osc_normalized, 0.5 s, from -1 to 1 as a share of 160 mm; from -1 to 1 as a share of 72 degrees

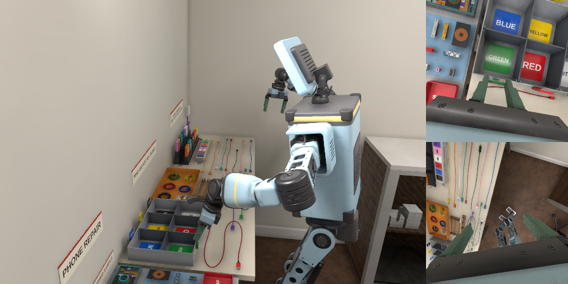R 345 -432 341, 9 15 -98, -63 -76 -17, 110. L 310 518 99, 35 14 -93, 35 -94 0, 35. Base. Camera -210 1465 872, 42 -84 -35, -89 -45 3

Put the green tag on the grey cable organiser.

[0.000, 0.000, 0.000, 0.000, 0.000, 0.000, -1.00, 0.005, -0.003, -0.073, 0.000, 0.000, 0.000, 0.55, 0.000, 0.000, 0.000]
